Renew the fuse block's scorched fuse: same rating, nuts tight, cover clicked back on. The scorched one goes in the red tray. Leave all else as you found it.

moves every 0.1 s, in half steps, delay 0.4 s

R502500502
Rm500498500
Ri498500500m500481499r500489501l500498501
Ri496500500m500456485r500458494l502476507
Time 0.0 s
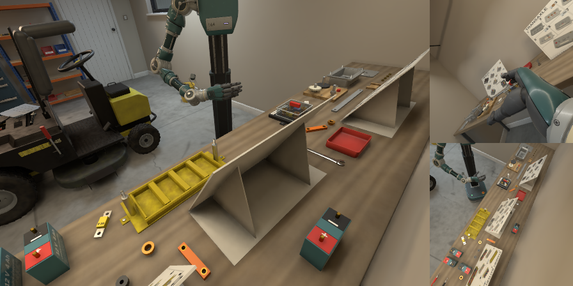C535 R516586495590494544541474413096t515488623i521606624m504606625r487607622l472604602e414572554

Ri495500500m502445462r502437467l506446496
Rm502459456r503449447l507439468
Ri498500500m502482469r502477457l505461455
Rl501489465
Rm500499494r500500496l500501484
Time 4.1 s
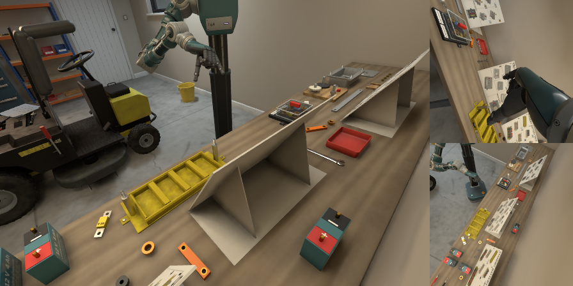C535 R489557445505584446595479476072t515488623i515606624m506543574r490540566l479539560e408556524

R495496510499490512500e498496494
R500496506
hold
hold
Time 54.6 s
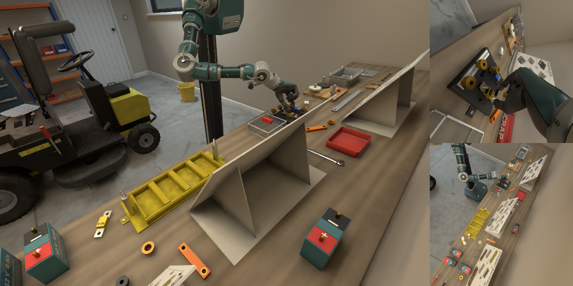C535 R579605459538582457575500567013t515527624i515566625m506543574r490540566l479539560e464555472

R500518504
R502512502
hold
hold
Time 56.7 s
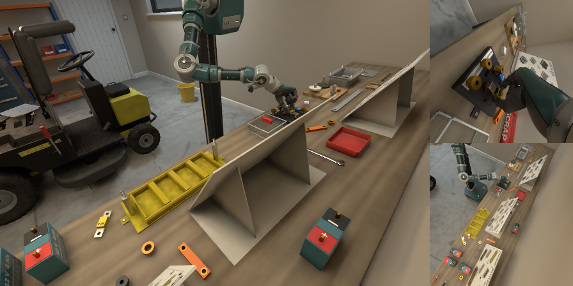C535 R580607459538582457575500566007t514531624i515563626m507544568r490540560l479540554e464556473

R559448451
R568464442m500501499r500502499l500501499
R566474444500502500500t501510498i502490497
R557480449t501509498i502491497
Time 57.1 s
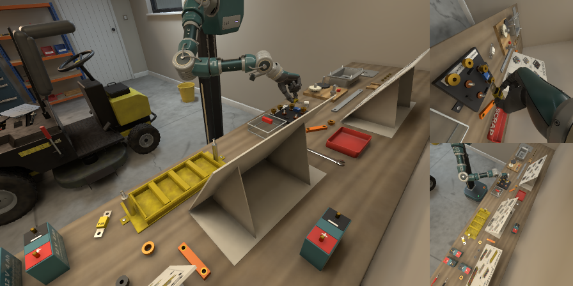C535 R582592457538582457575500566007t514531624i515563626m507544565r490541557l479540552e466551469

R540486466t501511497i502489496
R519492485t501513496i502487496r499500500
Rt501511497i501490497
Rt501509498i501492498
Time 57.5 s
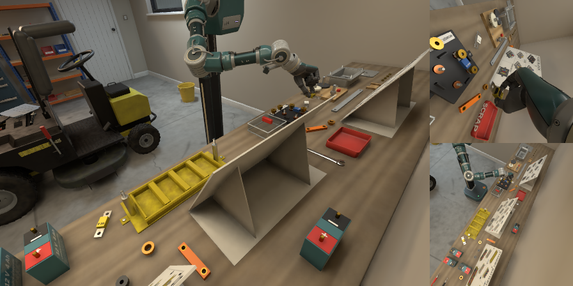C535 R595584445538582457575500566008t514531624i515563626m507545563r490543556l478542551e480548465

hold
hold
R500498504t501509497
B506499499
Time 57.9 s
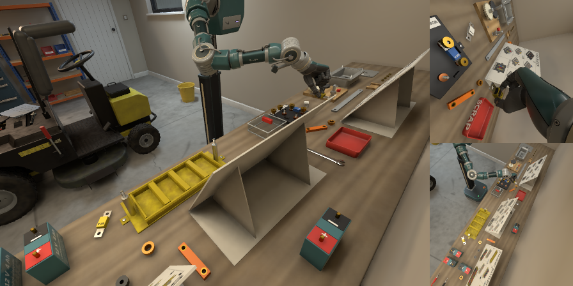C535 R600582441538582457575500566008t514531624i516563625m507545562r490543556l478542551e486546464

B515496498
B526493498
B536491498
B543489497
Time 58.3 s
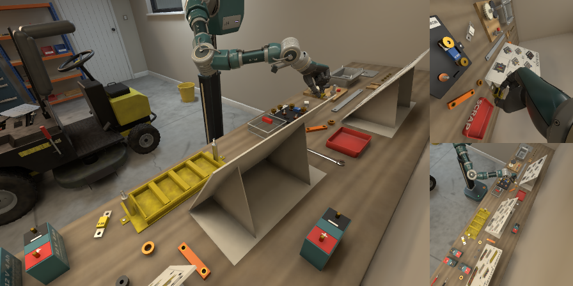C535 R600582441538582457575500566008t514531624i516563625m507545562r490543556l478542551e487546464

B547488496
B547488496
B544489496
B539490497
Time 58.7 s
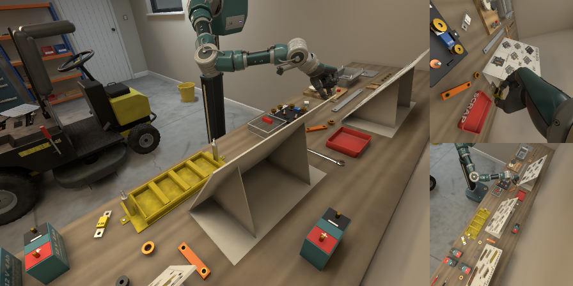C535 R604582430538582457576500565008t514531624i516563625m507545562r490543556l478542551e490546456

B531492497
B522494498
B510497499
hold
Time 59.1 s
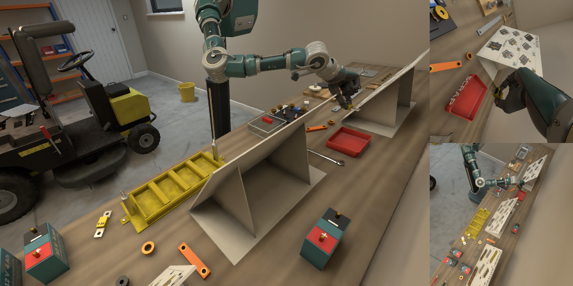C535 R612582411537582457576500564008t514531624i516563625m507545562r490543556l478542551e498546438

hold
hold
hold
hold
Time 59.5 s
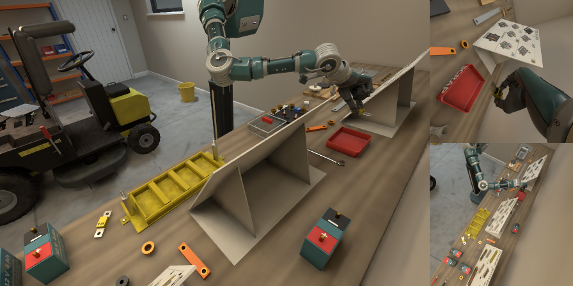C535 R615582403537582456577500564008t514531624i516563625m507545562r490543556l478542551e502546429

hold
hold
hold
hold
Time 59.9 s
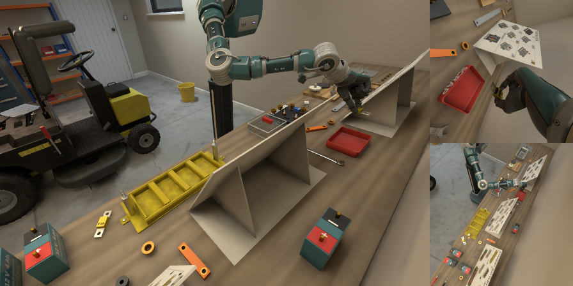C535 R615582404537582456577500564008t514531624i516563625m507545562r490543556l478542551e502546430

hold
R502516502
R504534502
R506556504500498500500
R506568504
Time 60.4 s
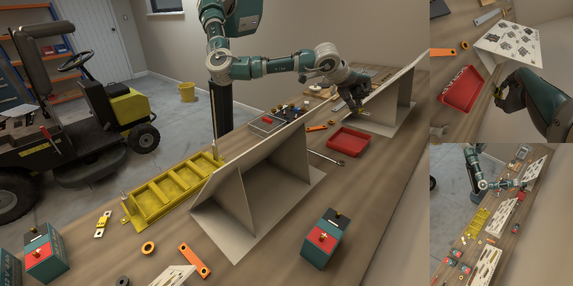C535 R615582404537582456577500564008t514531624i516563625m507545562r490543556l478542551e502546430

R506576504498498500500
R506568502498498500500
R506554502
R504536502
